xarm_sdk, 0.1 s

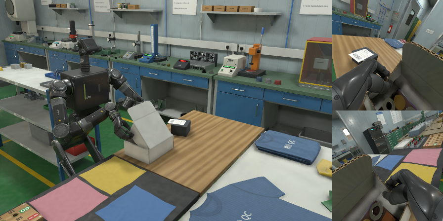R 574 -99 965, 75 38 -54, 45 -89 0, 6, tips 15 38 124, 21 60 126, 4 57 125, -12 55 121, -28 55 109. L 561 106 962, 79 -28 -55, -33 -94 0, 1, tips 16 -39 124, 22 -57 127, 5 -52 125, -12 -51 121, -27 -51 109. Base. Camera 1637 -1045 1659, -61 71 -36, 76 65 1
right.set_servo_cartesian([574.4, -98.8, 965.2, 179.9, -57.3, 26.8])
right.set_gripper_position(50)
right.move_thumb(15.3, 37.9, 123.9)
right.move_index(20.8, 60.2, 126.2)
right.move_middle(3.8, 56.9, 124.7)
right.move_ring(-12.0, 54.6, 121.2)
right.move_little(-27.5, 54.6, 109.5)
left.set_servo_cartesian([561.0, 105.9, 962.5, -180.0, -56.9, -19.3])
left.set_gripper_position(10)
left.move_thumb(16.2, -38.7, 124.2)
left.move_index(22.0, -57.4, 127.1)
left.move_middle(4.5, -52.3, 124.6)
left.move_ring(-12.4, -50.8, 120.8)
left.move_little(-27.3, -50.8, 108.9)
base.move(0.0, 0.0, 0.0)

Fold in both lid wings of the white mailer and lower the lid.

right.set_servo_cartesian([575.1, -98.8, 964.4, 179.9, -57.2, 26.8])
right.set_gripper_position(142)
right.move_thumb(15.3, 29.9, 123.9)
right.move_index(20.8, 67.2, 125.2)
right.move_middle(3.8, 64.9, 124.7)
right.move_ring(-12.0, 63.6, 121.2)
right.move_little(-28.5, 64.6, 109.5)
left.set_servo_cartesian([561.9, 104.0, 960.2, -180.4, -56.6, -19.7])
left.set_gripper_position(0)
left.move_thumb(17.3, -49.8, 120.5)
left.move_index(19.8, -42.8, 122.1)
left.move_middle(4.6, -50.7, 123.9)
left.move_ring(-12.6, -49.8, 121.6)
left.move_little(-27.2, -50.8, 108.9)
base.move(0.0, -0.1, 0.0)
